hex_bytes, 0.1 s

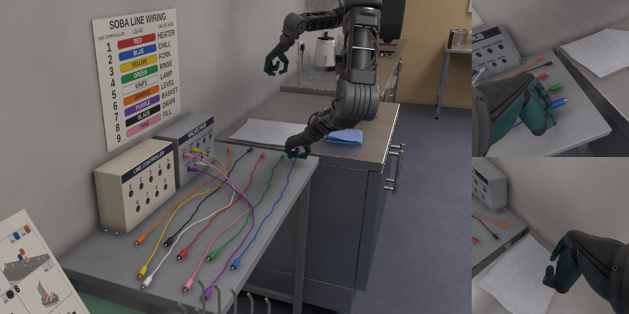R 177 407 1867, 20 98 -5, -95 21 22, 4, tips 17 33 106, 18 61 108, 6 43 74, -10 40 66. L 231 655 1552, 10 96 28, 94 0 -34, 0, tips 17 -37 106, 19 -54 107, 7 -43 65, -10 -41 57. Base. Camera 672, 0 39 92, 100 0 0

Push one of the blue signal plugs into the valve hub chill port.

800800800800800800F378008008008008008008008008008008008007F27EC7E18107FF7C9FFF800800800800800800800800800800800800800800800
